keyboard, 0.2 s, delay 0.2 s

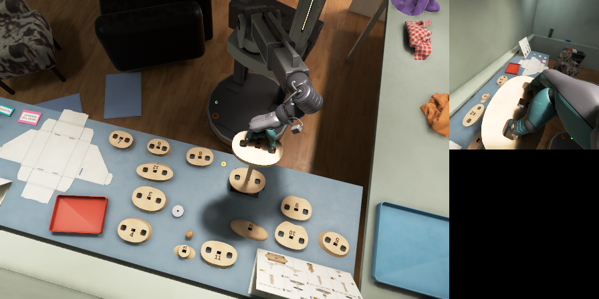R 105 929 350, -13 86 -49, -97 0 24, 39, tips 16 3 123, 15 82 123, 7 33 70, -8 28 65, -17 31 57. Base. Camera 2178, 0 94 34, 100 0 0

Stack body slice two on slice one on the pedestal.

> a1 f16 x15
